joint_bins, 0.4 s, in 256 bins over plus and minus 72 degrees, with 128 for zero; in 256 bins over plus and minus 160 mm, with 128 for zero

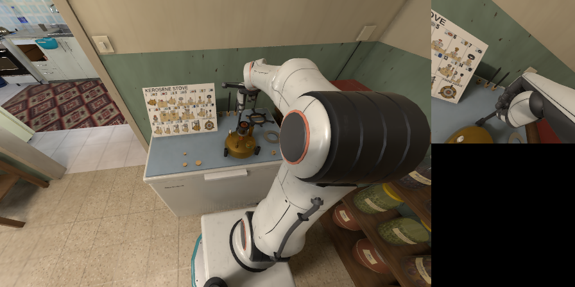R joints 9 2 109 -16 36 1, 645 -85 225, 3 -2 -100, 97 -24 3, 0, tips 21 58 176, 33 75 177, 9 82 178, -14 61 79, -31 59 72. Torso joints 495. Base. Head -8 50. Camera 18 145 708, 64 -9 -77, -14 -99 0

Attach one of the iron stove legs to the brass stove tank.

128 129 129 128 126 129 1 128 128 128 128 128 128 128 128 128 128 128 128 128 128 128 128 128 128 128 128 128
